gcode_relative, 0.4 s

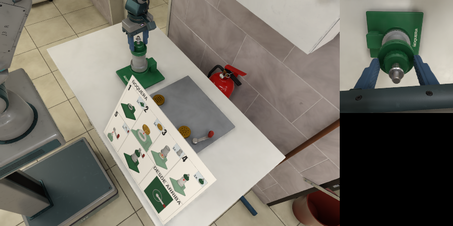R 586 35 205, -1 0 -100, -100 -9 1, 57. Base. Camera 218 -567 841, 37 36 -85, 80 -60 9

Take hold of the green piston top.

G91 G1 X0.0 Y0.1 Z0.8 A0.6 B0.1 C44.9 S57.0
